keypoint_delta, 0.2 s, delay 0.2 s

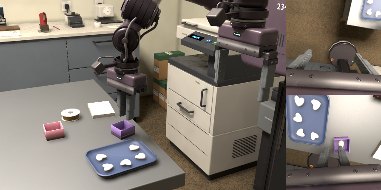R -45 364 777, -3 100 -3, -69 0 73, 23. L 199 215 595, 0 100 0, -48 0 88, 110. Camera 444, 0 37 93, 100 0 0

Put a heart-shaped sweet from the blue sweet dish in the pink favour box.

R542494431491499489486499484 L501501498500499500500499500
